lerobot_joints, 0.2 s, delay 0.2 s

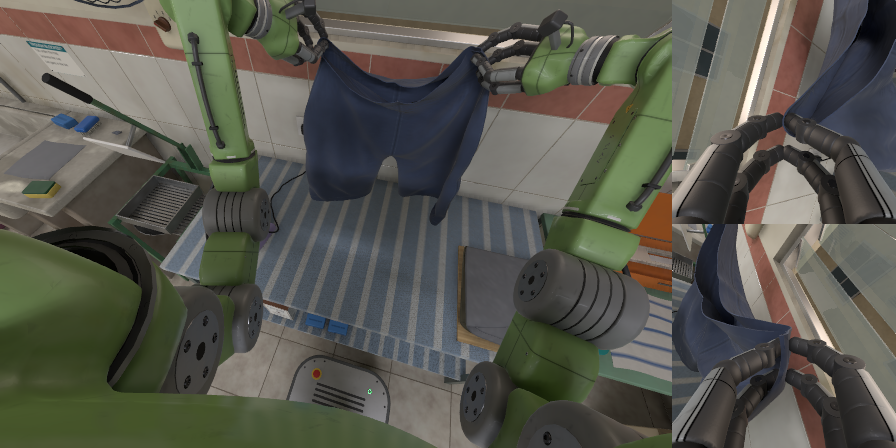R joints 12 19 91 20 88 -101 34, 680 -107 1403, 60 72 -34, 70 -27 66, 0, tips 18 -4 148, 18 12 147, -18 7 148, -18 -9 148. L joints 15 23 67 68 76 -127 58, 655 222 1411, 82 -30 -49, -57 -25 -79, 0, tips 19 7 147, 18 -8 148, -18 -4 147, -18 5 147. Torso joints 797. Base. Camera 103 20 1631, 53 15 -83, 27 -96 0
{"right_j1.pos": 11.6, "right_j2.pos": 19.4, "right_j3.pos": 91.3, "right_j4.pos": 20.5, "right_j5.pos": 87.7, "right_j6.pos": -100.7, "right_j7.pos": 34.5, "right_grip.pos": 0, "right_thumb_x.pos": 17.7, "right_thumb_y.pos": -4.4, "right_thumb_z.pos": 147.6, "right_index_x.pos": 18.4, "right_index_y.pos": 11.7, "right_index_z.pos": 147.0, "right_middle_x.pos": -18.4, "right_middle_y.pos": 7.2, "right_middle_z.pos": 147.9, "right_ring_x.pos": -18.4, "right_ring_y.pos": -8.6, "right_ring_z.pos": 148.3, "left_j1.pos": 15.1, "left_j2.pos": 23.2, "left_j3.pos": 67.1, "left_j4.pos": 68.4, "left_j5.pos": 75.7, "left_j6.pos": -126.9, "left_j7.pos": 57.8, "left_grip.pos": 0, "left_thumb_x.pos": 18.8, "left_thumb_y.pos": 6.9, "left_thumb_z.pos": 147.3, "left_index_x.pos": 18.4, "left_index_y.pos": -7.5, "left_index_z.pos": 148.3, "left_middle_x.pos": -18.4, "left_middle_y.pos": -4.3, "left_middle_z.pos": 147.4, "left_ring_x.pos": -18.4, "left_ring_y.pos": 4.7, "left_ring_z.pos": 147.3, "t1.pos": 796.7, "forward.pos": 0.0, "left.pos": 0.0, "turn_left.pos": 0.0}

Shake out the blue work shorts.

{"right_j1.pos": 11.5, "right_j2.pos": 19.5, "right_j3.pos": 91.2, "right_j4.pos": 20.5, "right_j5.pos": 87.5, "right_j6.pos": -100.6, "right_j7.pos": 34.5, "right_grip.pos": 0, "right_thumb_x.pos": 18.2, "right_thumb_y.pos": 28.5, "right_thumb_z.pos": 124.6, "right_index_x.pos": 18.4, "right_index_y.pos": -32.7, "right_index_z.pos": 115.7, "right_middle_x.pos": -18.4, "right_middle_y.pos": -38.2, "right_middle_z.pos": 112.6, "right_ring_x.pos": -18.4, "right_ring_y.pos": 36.4, "right_ring_z.pos": 113.5, "left_j1.pos": 15.2, "left_j2.pos": 23.5, "left_j3.pos": 66.9, "left_j4.pos": 68.2, "left_j5.pos": 75.6, "left_j6.pos": -126.7, "left_j7.pos": 57.6, "left_grip.pos": 0, "left_thumb_x.pos": 18.4, "left_thumb_y.pos": -26.7, "left_thumb_z.pos": 125.2, "left_index_x.pos": 18.4, "left_index_y.pos": 38.7, "left_index_z.pos": 112.4, "left_middle_x.pos": -18.4, "left_middle_y.pos": 38.9, "left_middle_z.pos": 112.9, "left_ring_x.pos": -18.4, "left_ring_y.pos": -38.4, "left_ring_z.pos": 112.8, "t1.pos": 796.8, "forward.pos": 0.2, "left.pos": 0.1, "turn_left.pos": 0.0}
